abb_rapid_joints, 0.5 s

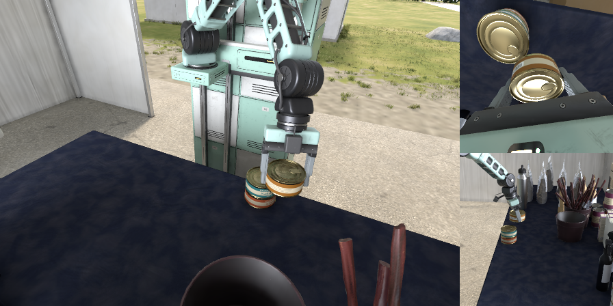R joints -56 48 -9 86 -2 32 33, 651 346 127, 26 10 -96, -34 94 1, 86. Torso joints 640. Camera 1093 390 491, -76 -32 -57, -41 91 4
MoveAbsJ [-55.8,48.3,-9.0,85.9,-2.3,32.0,32.5], vmax, fine, tool0;
g_MoveTo 85.6;
Set_torso [640.2];

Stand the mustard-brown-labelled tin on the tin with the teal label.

MoveAbsJ [-56.9,41.8,-10.1,102.8,-3.0,22.1,33.0], vmax, fine, tool0;
g_MoveTo 75.4;
